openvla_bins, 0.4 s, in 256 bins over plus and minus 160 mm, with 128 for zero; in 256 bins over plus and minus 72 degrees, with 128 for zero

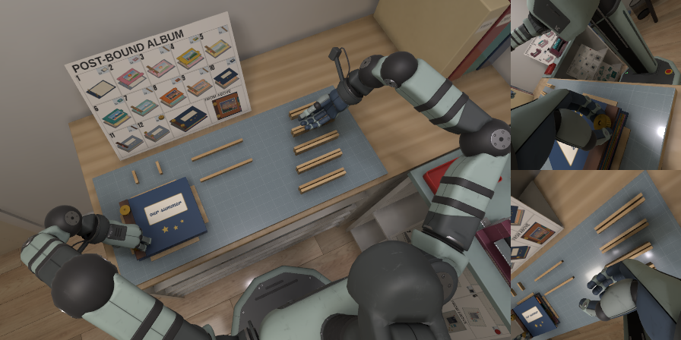R 119 -130 873, -87 47 11, 18 11 98, 17, tips 13 24 104, 17 54 105, 3 54 105, -11 55 102. L -302 190 884, 0 37 93, -100 -5 2, 17, tips 14 -25 104, 20 -55 105, 4 -54 105, -9 -35 48. Base. Camera 952, 1 -37 -93

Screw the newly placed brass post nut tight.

129 128 128 128 128 128 55 128 128 128 128 128 128 128 128 128 128 128 128 128 127 128 128 152 189 6 128 128 128 128 129 127 129 129 128 128 127 127 128 128 128
